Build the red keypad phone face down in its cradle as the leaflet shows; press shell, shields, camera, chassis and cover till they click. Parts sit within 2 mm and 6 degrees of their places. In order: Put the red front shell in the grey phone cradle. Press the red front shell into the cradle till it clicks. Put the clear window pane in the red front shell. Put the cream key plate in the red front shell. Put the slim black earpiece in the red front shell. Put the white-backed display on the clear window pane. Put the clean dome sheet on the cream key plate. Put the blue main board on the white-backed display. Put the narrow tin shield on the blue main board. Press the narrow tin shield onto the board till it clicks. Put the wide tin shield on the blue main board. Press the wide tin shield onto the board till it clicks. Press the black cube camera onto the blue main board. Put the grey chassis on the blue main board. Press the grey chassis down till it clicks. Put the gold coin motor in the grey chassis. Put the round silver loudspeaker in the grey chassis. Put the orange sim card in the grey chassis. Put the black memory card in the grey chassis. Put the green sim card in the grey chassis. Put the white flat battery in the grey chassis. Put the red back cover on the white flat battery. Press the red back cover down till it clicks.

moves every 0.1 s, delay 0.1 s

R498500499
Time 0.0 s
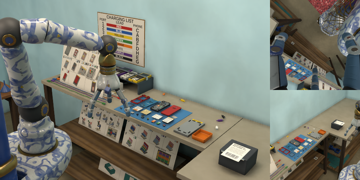C523 R475644536500600501411500545142t500418647i571541647m429541647e397564509

hold
hold
R497501500
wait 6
B502499499
B508498495
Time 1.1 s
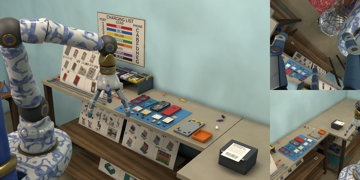C523 R475644536500600501411500545142t500418647i571541647m429541647e398564509

B516496490
B524493485
B531492481
B537490478
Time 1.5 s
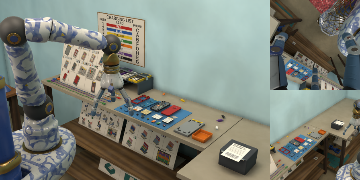C523 R480644541500600500412500548142t500418647i571541647m429541647e404564517

B542488475
B545487472
B547486471
B549486470
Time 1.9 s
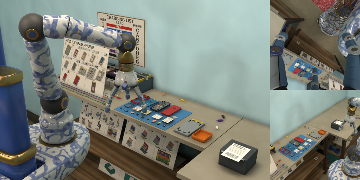C523 R495644547500600501417500555142t500418647i571541647m429541647e418564530

B546487472
B544487473
B541488475
B536490478
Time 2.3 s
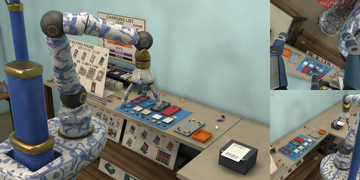C523 R511644553500600500422500562142t500418647i571541647m429541647e432564543

B530492482
B522494486
B514496491
hold
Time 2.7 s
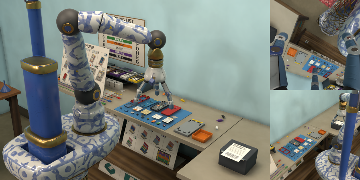C523 R521644556500600500425500566142t500418647i571541647m429541647e440564549

hold
hold
hold
R499500504t500502500i498499500m502499500
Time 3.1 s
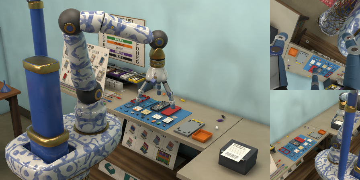C523 R522644556500600500425500566142t500418647i571541647m429541647e441564549

R497500511t500508500i493496500m507496500
R496500526t500512500i490494500m510494500
R495500542t500511500i491495500m509495500
R493501554t500508500i491495500m509495500
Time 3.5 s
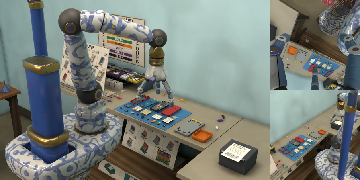C523 R521644565500600500425500566128t500428647i562536647m438536647e441564550

R493501559t500506500i491495500m509495500
R492500562t500505500i491495500m509495500
R492500562t500505500i491495500m509495500
R492500563t500507500i491495500m509495500
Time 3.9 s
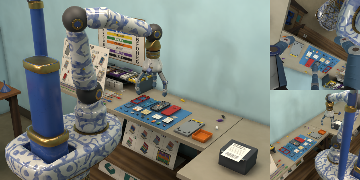C523 R518644591501600499425501566106t500436647i552530647m448530647e445562557

R492501563t500508500i497498500m503498500
R493505563t500508500i497498500m503498500
R493510562t500508500i497498500m503498500
R492517562t500503500i489494499m511494499
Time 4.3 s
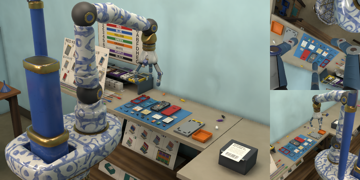C523 R514645619500600499425501566091t500446647i546527647m454527647e453560571

R492525562t500497500i499499500m501499500
R493533563502500499500t500501500i501500500m499500500
R493539562
R493543562
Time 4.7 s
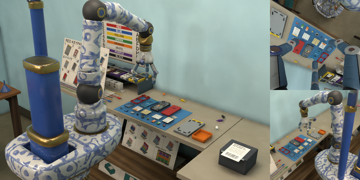C523 R511657646500600499425501566085t500447647i543524647m457524647e460562594

R493547563
R493548562
R493547561
R493545560
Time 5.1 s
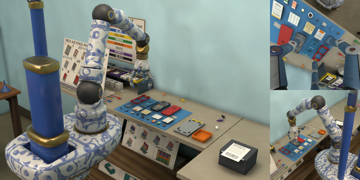C523 R507677674500600499425500566085t500449647i543525647m457525647e465574620

R494543559e507546554
R495537546
R496531532
R498522517
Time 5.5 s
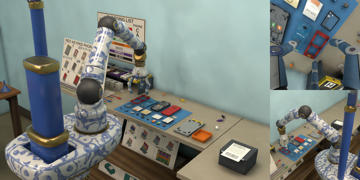C523 R504694697500600499425500566085t500449647i543525647m457525647e467591638

R499514506
R500506500
R500502499
hold
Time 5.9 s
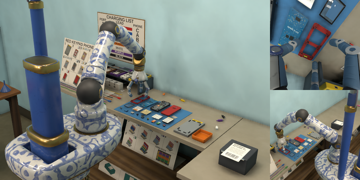C523 R504699700500600500425500566085t500449647i543525647m457525647e468593639

hold
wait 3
R500499498
hold
R499500498
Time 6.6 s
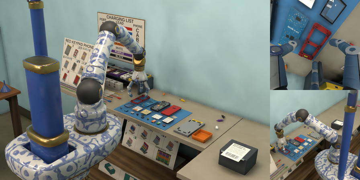C523 R504699700500600501425499566085t500449647i543525647m457525647e468593639

hold
hold
R499504500
R498508502
R497511502
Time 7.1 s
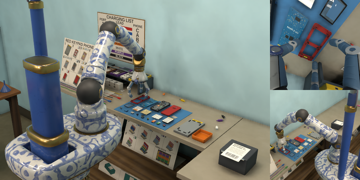C523 R504701700500600501425500566085t500449647i543525647m457525647e468594640

R497512502
R498511501501500501500
R499507500
R500505498500500500500
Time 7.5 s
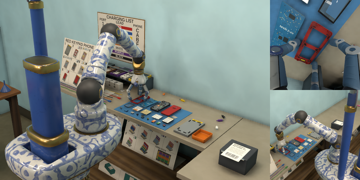C523 R503706701499600501425498566085t500449647i543525647m457525647e469596642

hold
R499501499
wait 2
R500500499
hold
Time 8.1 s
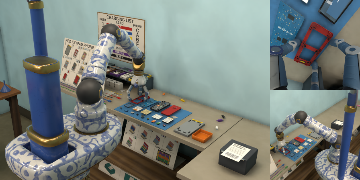C523 R503707701499600501425499566085t500449647i543525647m457525647e469597642

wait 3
Rt500505500i496498500m504498500
hold
Ri496498500m504498500
Rt500503499i495498498m505498498
Ri497499499m503499499
Rt500504499i497498499m503498499
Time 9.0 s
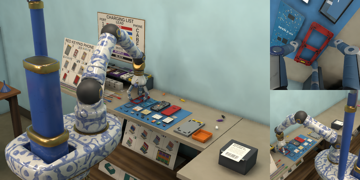C523 R503707701499600501425499566075t500453647i538523646m462523646e469597642

Rt500506499i497497500m503497500
Rm503496500
Ri498496500
hold
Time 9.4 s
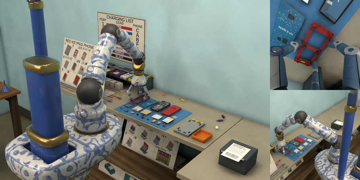C523 R503707701499600501425499566073t500454646i537522646m463523646e469597642

hold
R499496499
R500491498
R503486494
R508484487t500505500m501496500
